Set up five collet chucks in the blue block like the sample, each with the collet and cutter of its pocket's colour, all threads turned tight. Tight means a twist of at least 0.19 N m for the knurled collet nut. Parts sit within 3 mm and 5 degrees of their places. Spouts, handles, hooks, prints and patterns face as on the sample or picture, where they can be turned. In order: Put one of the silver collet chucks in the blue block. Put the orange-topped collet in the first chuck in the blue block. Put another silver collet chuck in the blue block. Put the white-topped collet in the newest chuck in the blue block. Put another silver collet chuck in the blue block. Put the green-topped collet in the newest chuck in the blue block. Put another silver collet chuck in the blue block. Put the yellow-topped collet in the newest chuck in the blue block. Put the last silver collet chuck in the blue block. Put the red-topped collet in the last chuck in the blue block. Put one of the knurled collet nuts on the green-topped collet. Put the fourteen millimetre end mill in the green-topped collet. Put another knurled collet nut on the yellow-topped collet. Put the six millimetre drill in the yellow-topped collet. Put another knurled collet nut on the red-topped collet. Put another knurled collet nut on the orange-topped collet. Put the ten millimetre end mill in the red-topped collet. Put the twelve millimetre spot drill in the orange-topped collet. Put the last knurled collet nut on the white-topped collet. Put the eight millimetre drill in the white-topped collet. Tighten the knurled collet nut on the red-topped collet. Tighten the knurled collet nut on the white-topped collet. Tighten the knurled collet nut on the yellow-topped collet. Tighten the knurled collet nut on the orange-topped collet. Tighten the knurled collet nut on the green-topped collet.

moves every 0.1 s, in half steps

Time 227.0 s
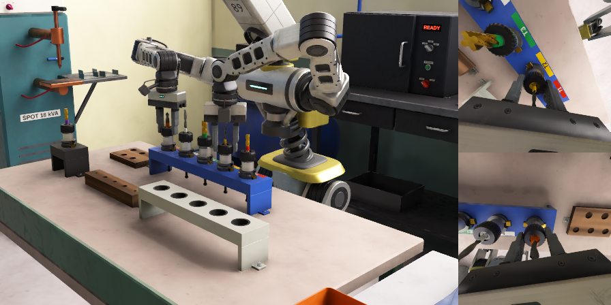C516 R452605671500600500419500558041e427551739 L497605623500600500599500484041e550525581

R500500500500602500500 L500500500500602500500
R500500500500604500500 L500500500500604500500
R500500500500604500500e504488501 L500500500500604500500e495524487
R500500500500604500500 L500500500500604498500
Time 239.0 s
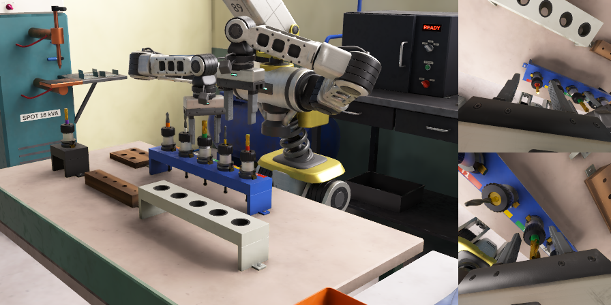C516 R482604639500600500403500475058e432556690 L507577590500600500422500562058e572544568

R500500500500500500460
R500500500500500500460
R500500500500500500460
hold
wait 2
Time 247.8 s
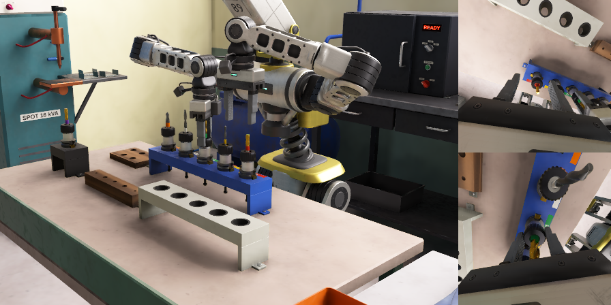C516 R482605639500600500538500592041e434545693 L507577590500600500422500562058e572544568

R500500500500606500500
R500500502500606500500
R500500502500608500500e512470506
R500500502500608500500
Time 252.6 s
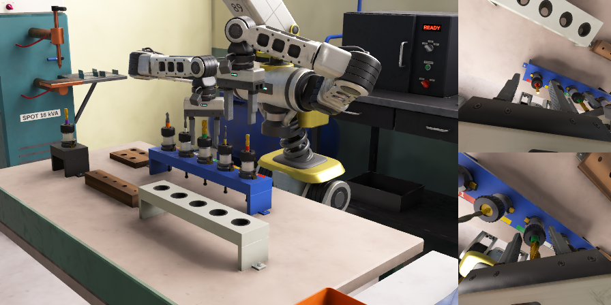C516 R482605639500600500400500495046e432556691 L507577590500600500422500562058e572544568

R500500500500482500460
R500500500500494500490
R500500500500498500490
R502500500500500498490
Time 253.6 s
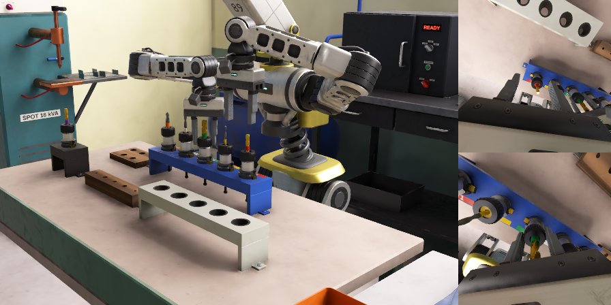C516 R482605639500600500401500511041e432556691 L507577590500600500422500562058e572544568

R500500500500596498500
R500500500500604500500
R500500500500606500500
R500500500500608498500
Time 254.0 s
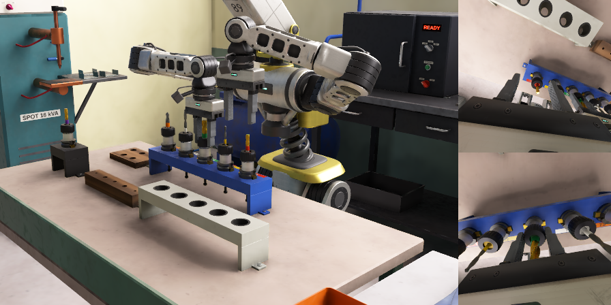C516 R482605639500600500436500577041e433552691 L507577590500600500422500562058e572544568

R500500500500608500500e503478505
R502500500500608500500
R502500500500608500500
R502500500500608500500
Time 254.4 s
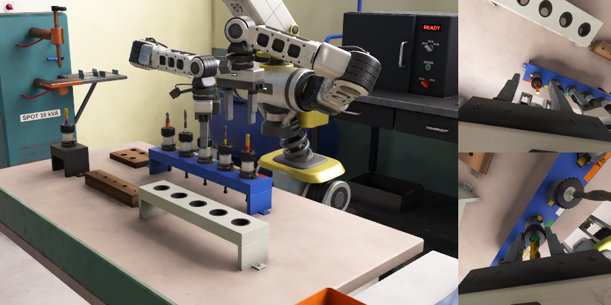C516 R482605639500600500510500600041e434548692 L506577590500600500422500562058e572544568

R500500500498606500500e507476504
R500500500500606500500
R500500500500608500500
R501500498500608500500
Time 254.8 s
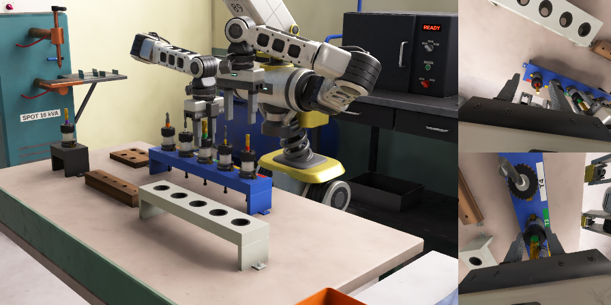C516 R482605639500600500577500563041e435543693 L507577590500600500422500562058e572544568

R501500498500606500500e511472504
R500500498500606500500
R500500500500608500500
R500500500500608500500
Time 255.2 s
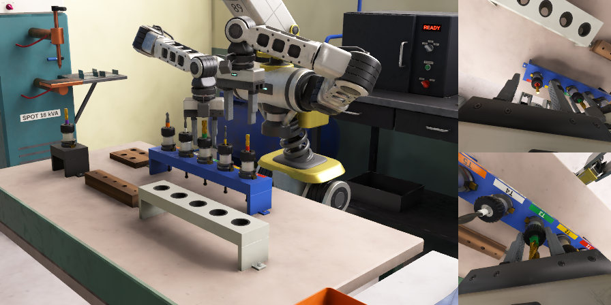C516 R482605639500600500599500490041e437538694 L507577590500600500422500562058e572544568

R500500498500608502500
R500500498500608500500e519466502
R500500498500606500500
R500500500500606500500
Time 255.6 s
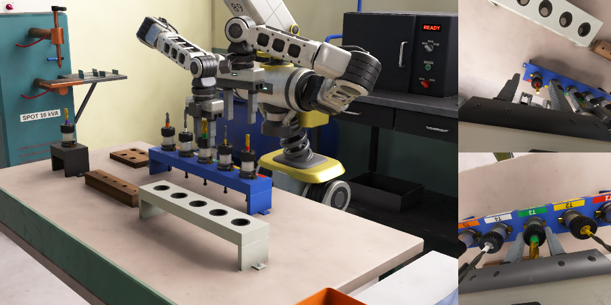C516 R482605639500600500563500423041e440531695 L507577590500600500422500562058e572544568

R500500500500608500500
R500500500500608502500
R500500498500604500500
R500500500500588500500
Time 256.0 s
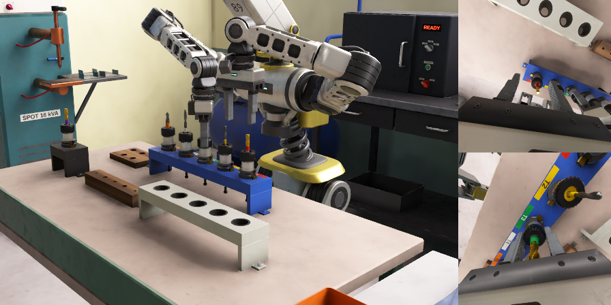C516 R482605639500600500492500400041e445525695 L507577590500600500422500562058e572544568

R500500500500566500513
R500500500500534500500
R500500500500508500500
R500500500500496500500
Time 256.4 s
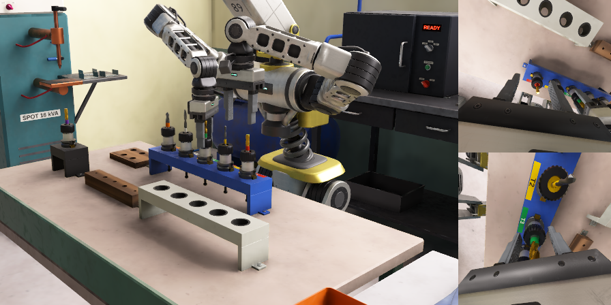C516 R482605639500600500471500404054e447523696 L507577590500600500422500562058e572544568

R500500500500492500500
R500500500500474500500
R500500500500450500500
R500500500500424500500e485520497
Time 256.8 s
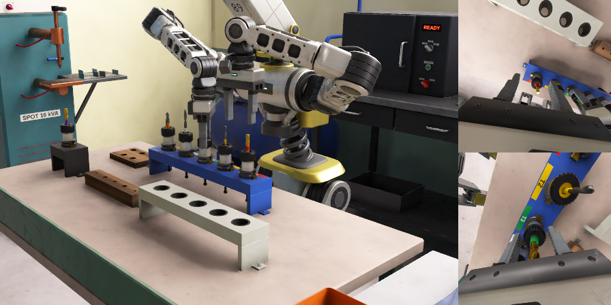C516 R482605639500600500497500400054e445525695 L507577590500600500422500562058e572544568

R500500500500404500500
R500500500500396500500
R500500500500394500500
R500500500500394500500
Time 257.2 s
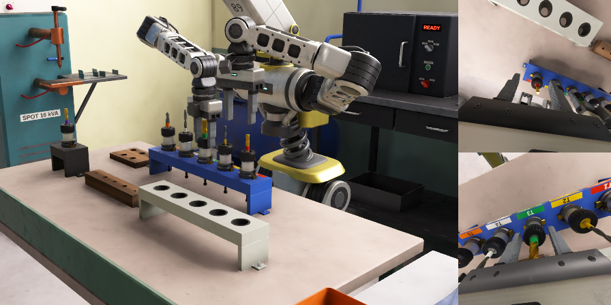C516 R482605639500600500567500426054e441531695 L507577590500600500422500562058e572544568

R500500500500394500500
R498500500500396500500e489524496
R498500500500396500500
R500500500500394500500
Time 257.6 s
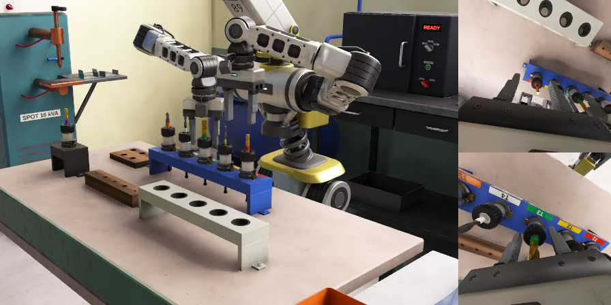C516 R482605639500600500600500494054e437537694 L507577590500600500422500562058e572544568

R500500500500394500500
R500500500500394500500
R500500500500394500500e493520496
R500502500500394500500
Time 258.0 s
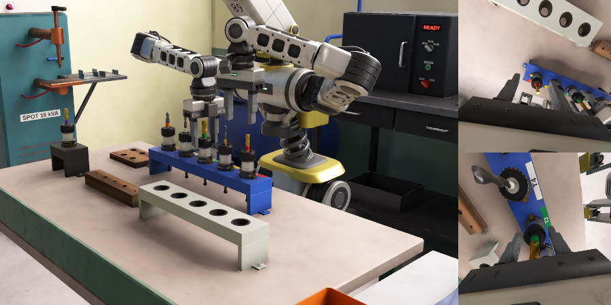C516 R482605639500600500575500566054e435542693 L507577590500600500422500562058e572544568

R500502500500394500500
R502500500500394500500
R500500500500394500500
R500500500500394500500e495518497
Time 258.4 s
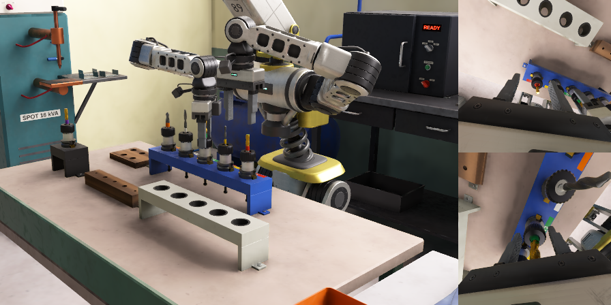C516 R482605639500600500507500600054e434548692 L507577590500600500422500562058e572544568

R500500500500394500500
R500500500500394500500
R500500500500396500500
R500500500500396500500e498512499
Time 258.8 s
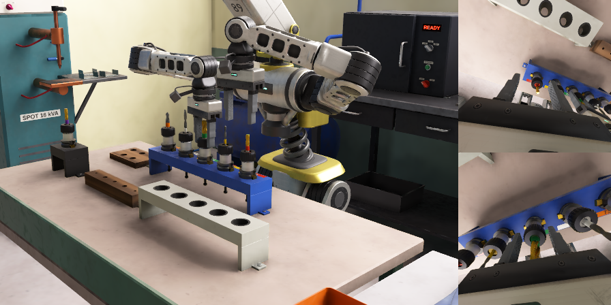C516 R482605639500600500436500576054e433552692 L507577590500600500422500562058e572544568

R500500500500394500500
R500500500500394500500
R500500500500398500500
R500500500500414500500
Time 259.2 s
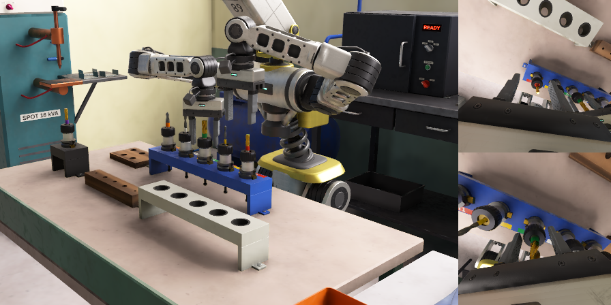C516 R482605639500600500401500512054e432555691 L507577590500600500422500562058e572544568

R500500500500434500460
R500500500500460500460
R500500500500480500460
R500500500500492500490
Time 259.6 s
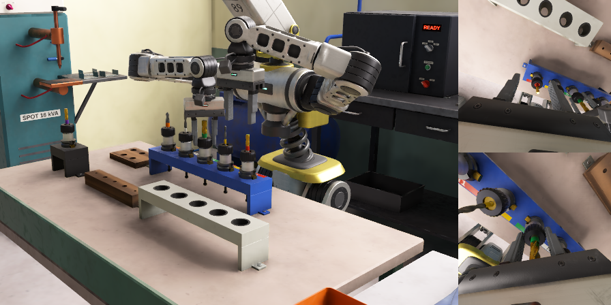C516 R482605639500600500401500485041e432557691 L507577590500600500422500562058e572544568

R500500500500498500490
R500500500500500500490
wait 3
R500500500500524500500
R500502498500552500500
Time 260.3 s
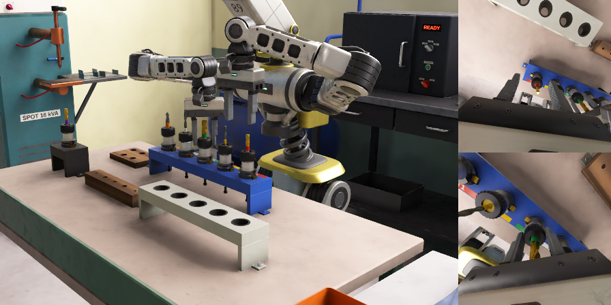C516 R482605639500600500400500497041e432557691 L507577590500600500422500562058e572544568

R500502498500576500500e504480501
R500502498500594500500
R500502500500602500500
R500502500500604500500
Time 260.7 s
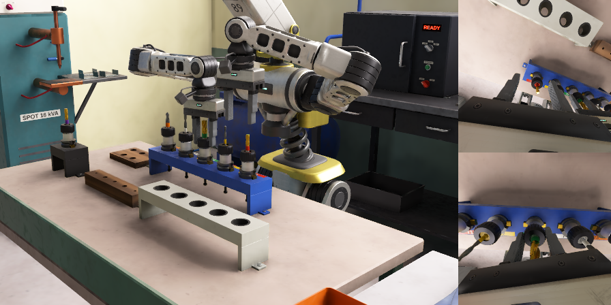C516 R482605639500600500420500560041e432553691 L507577590500600500422500562058e572544568

R500502500500604500500
R500502500500606500500
R500502500500606500500e505478503
R500502500500604500500
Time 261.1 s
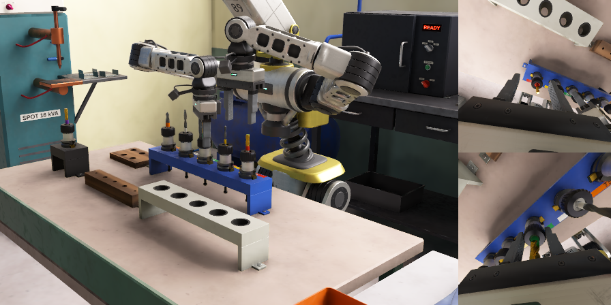C516 R482605639500600500485500599041e433550692 L507577590500600500422500562058e572544568

R500502500500604500500
R500502500500604500500
R500502500500604500500e507476504
R500502500500604500500
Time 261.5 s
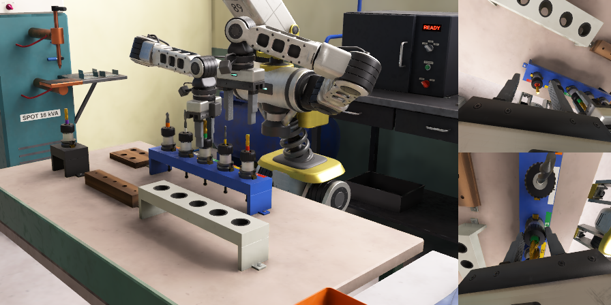C516 R482605639500600500558500582041e434545693 L507577590500600500422500562058e572544568

R500502498500604500500
R500502498500602500500
R500502498500586500500
R500502498500566500500
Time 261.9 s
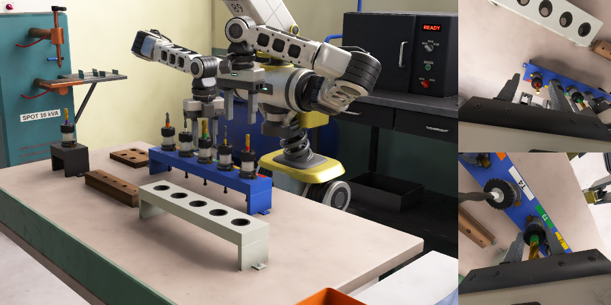C516 R482605639500600500596500528041e436541693 L507577590500600500422500562058e572544568

R500502498500548500500e505484503
R500502498500536500500
R500502498500528500500
R500502498500528500500
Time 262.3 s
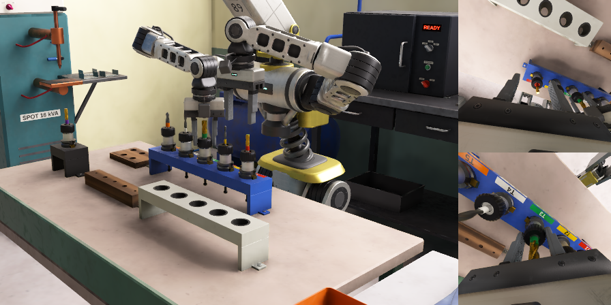C516 R482605639500600500600500502041e437538694 L507577590500600500422500562058e572544568

R500502498500528500500
R500502498500528500500
R500500498500528500500
R500500498498528500500
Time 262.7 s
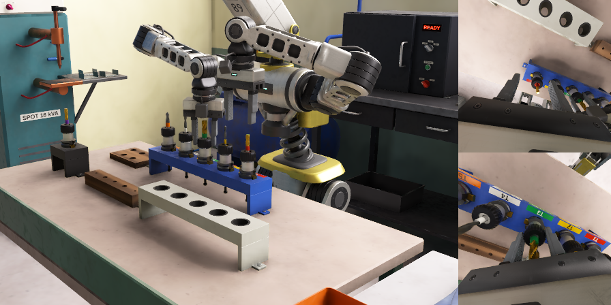C516 R482605639500600500598500481041e437537694 L507577590500600500422500562058e572544568

R500500498498528500500
R500500500500528500500
R500500502500522500500
R500500500500514500500
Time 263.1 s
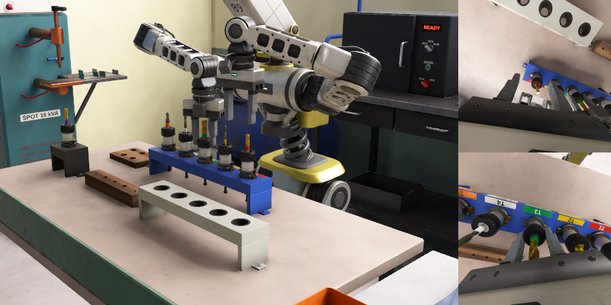C516 R482605639500600500594500465041e438536694 L507577590500600500422500562058e572544568

R500500500500510500500
R500500500500510500500
R500500500500510500500
R500500500500510500500
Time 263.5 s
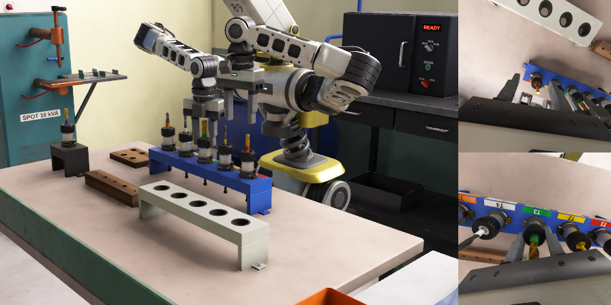C516 R482605639500600500591500459040e438535694 L507577590500600500422500562058e572544568

R500500500500510500500
R500500500500510500500
R500500500500512500500
R500500500500512500500
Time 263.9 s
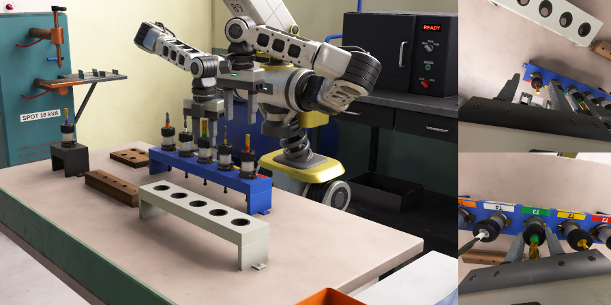C516 R482605639500600500588500453040e438535694 L507577590500600500422500562058e572544568

R500500500500512500500
R500500500500512500500
R500500500500520500500
R500500500500526500500
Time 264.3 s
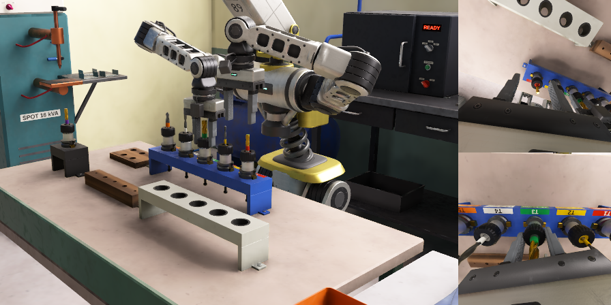C516 R482605639500600500582500443040e439534694 L507577590500600500422500562058e572544568

R500500500500522500500
R500500500500514500500
R500500500500510500500
R500500500500510500500
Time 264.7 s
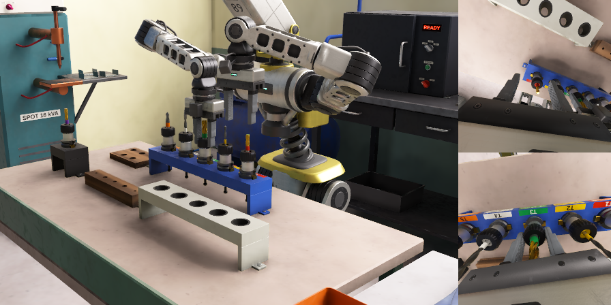C516 R482605639500600500576500435040e439534694 L507577590500600500422500562058e572544568

R500500500500508500500
R500500500500510500500e506492501
R500500500500518500500e506490501
R500500500500524500500
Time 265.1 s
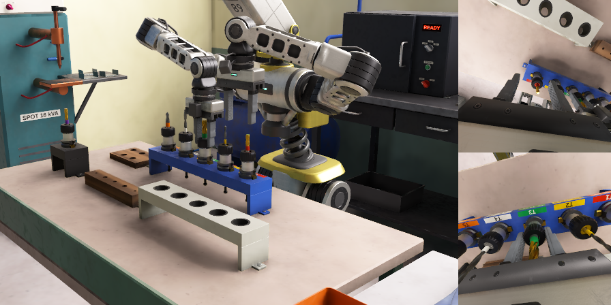C516 R482605639500600500569500428041e440532695 L507577590500600500422500562058e572544568

R500500500500528500500
R500500500500532500500
R500500500500526500500
R502500500500516500500
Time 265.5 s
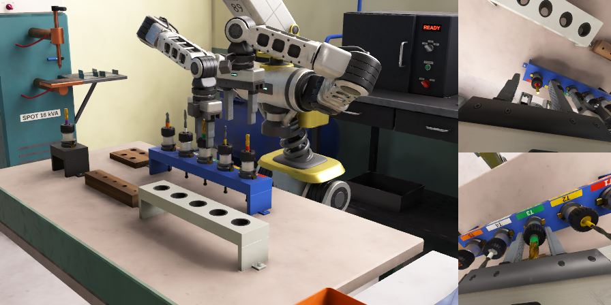C516 R482605639500600500556500417042e441531695 L507577590500600500422500562058e572544568

R502500500500512500500
R500500500500512500500
R500500498500512500500
R500500498500514500500
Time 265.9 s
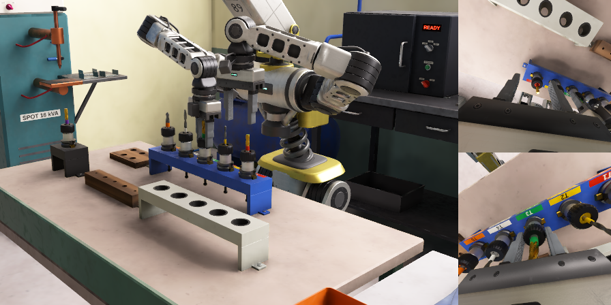C516 R482605639500600500550500413042e441530695 L507577590500600500422500562058e572544568

R500500500500520500500
R502500500500526500500
R502500500500528500500
R500500500500530500500
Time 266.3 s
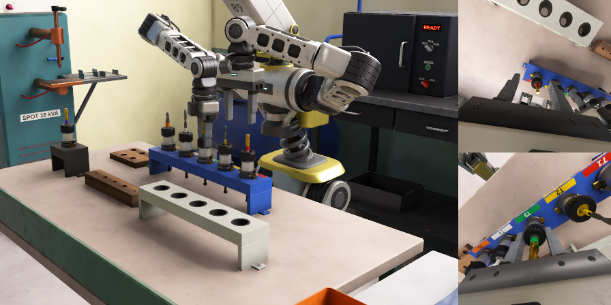C516 R482605639500600500533500406041e442529695 L507577590500600500422500562058e572544568

R500500498500530500500
R500500500500528500500
R500500500500528500500
R500500500500530500500
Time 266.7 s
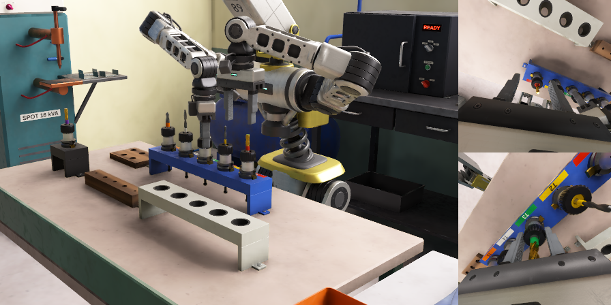C516 R482605639500600500514500401042e443527695 L507577590500600500422500562058e572544568

R500500500500496500500
hold
hold
hold
hold
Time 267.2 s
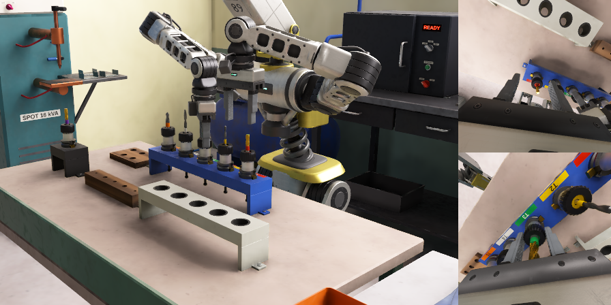C516 R482605639500600500518500402041e443528695 L507577590500600500422500562058e572544568

R500498500500500500517
hold
R500498500
R500496500
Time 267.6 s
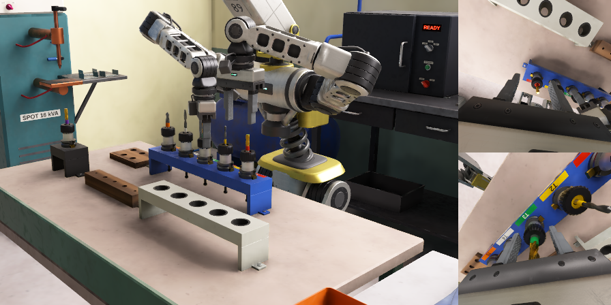C516 R482605639500600500518500402058e443528695 L507577590500600500422500562058e572544568

R500484500
R500470500
R500446500
R500428500
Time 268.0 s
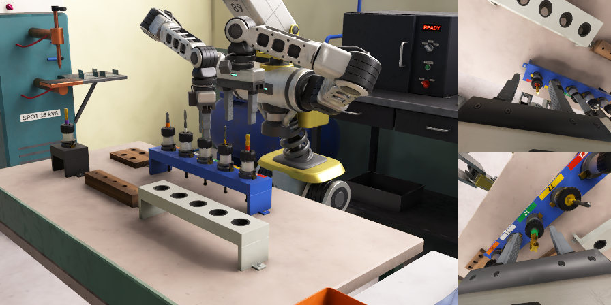C516 R482596639500600500518500402058e444525697 L507577590500600500422500562058e572544568

R498424500500498500500
R493432504500496500500
R473446515500492500500
R450460524500488500500
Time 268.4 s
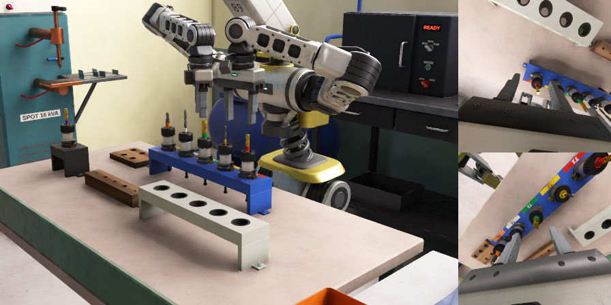C516 R478583641499600499523500403058e444522703 L507577590500600500422500562058e572544568

R428472535502484500500
R415478540502480500500
R417484540500480500500
R426488536500484500500
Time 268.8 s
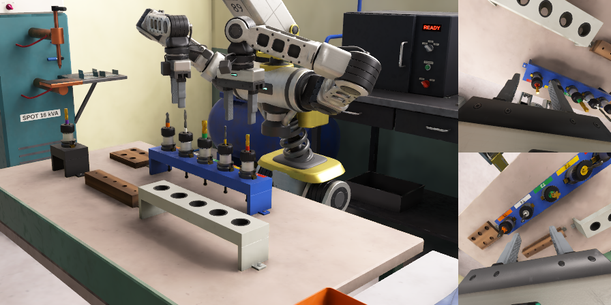C516 R461578649500600500536500407058e437526716 L506577590500600500422500562058e572544568

R439492530500488500500
R452494523500490500500e491510533
R467496516
R481496508500496502500
